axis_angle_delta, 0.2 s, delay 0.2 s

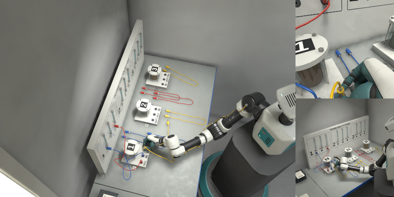R 588 -394 51, 59 1 -81, 3 -100 1, 1, tips 20 36 124, 17 59 125, 6 45 62, -10 43 56, -22 42 50. Base. Camera 909 232 1762, -26 -47 -85, -86 50 -1

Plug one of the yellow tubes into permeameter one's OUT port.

position: -0.2 0.2 -1.5; rotation: 0.61 0.79 -0.01 1.5; gripper: 0.0; thumb: -0.1 2.9 -1.3; index: 0.5 -2.9 -1.4; middle: 0.0 -0.1 0.1; ring: -0.1 0.0 0.0; little: 0.1 -0.1 0.1
base: 0.0 0.0 0.0
